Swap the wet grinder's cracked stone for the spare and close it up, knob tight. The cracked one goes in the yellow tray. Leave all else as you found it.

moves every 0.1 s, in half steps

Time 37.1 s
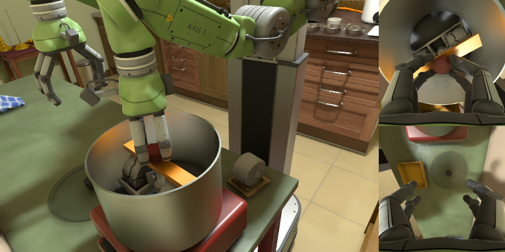C533 R434556386500600500429500430094t518445646i518555647m482555647r482446646e473521447 L480571344500600500480500598029t519522646i518477647m482477647r482523647e536535391

L503500501500566500500
L503498503500596500500
L503498503500606500500
L503498501500606500500
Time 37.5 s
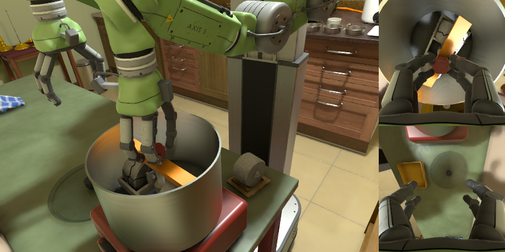C533 R434556386500600500429500430094t518445646i518555647m482555647r482446646e473521447 L480571344500600500541500591029t519522646i518477647m482477647r482523647e537533391

L503498501500606500500
L501498502500606500500
L501498502500606500500
L503498501500606500500
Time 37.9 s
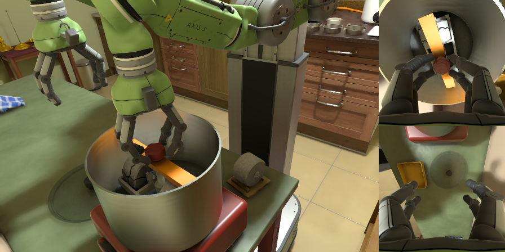C533 R434556386500600500429500430094t518445646i518555647m482555647r482446646e473521447 L480571344500600500594500534029t519522646i518477647m482477647r482523647e537529392

L503498503500606500500
L502498504500606500500
L501498502500606500500
L503500501500608500500
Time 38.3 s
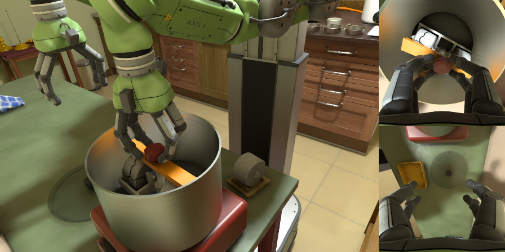C533 R434556386500600500429500430094t518445646i518555647m482555647r482446646e473521447 L480571344500600500590500457029t519522646i518477647m482477647r482523647e538525393

L503500501500608500500
L503498501500606500500
L501498502500606500500
L501498502500606500500
